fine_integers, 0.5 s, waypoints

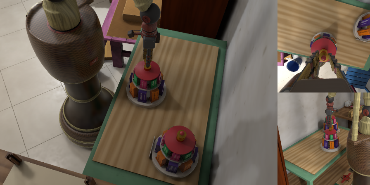R 475 126 1053, 0 0 -100, 64 -76 0, 35. Base. Camera 956 -513 1986, -35 42 -84, 76 65 0
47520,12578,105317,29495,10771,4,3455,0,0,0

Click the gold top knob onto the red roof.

47477,12647,104366,29496,10769,5,2506,-4,-6,-1
